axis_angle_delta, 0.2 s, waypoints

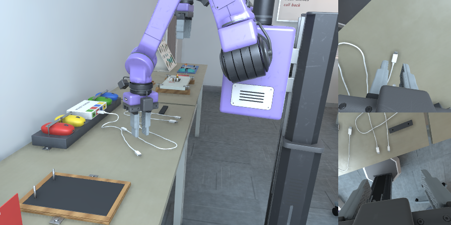R 356 -232 350, 0 0 -100, 0 -100 0, 94. L 356 201 82, 0 0 -100, 62 79 0, 25. Base. Camera 22 977 413, 29 -91 -30, -95 -31 4

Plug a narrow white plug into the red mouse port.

right position: 0.0 0.0 0.0
left position: 1.1 -0.7 -2.2; rotation: 0.32 0.23 -0.92 0.4
base: 0.1 0.0 0.0
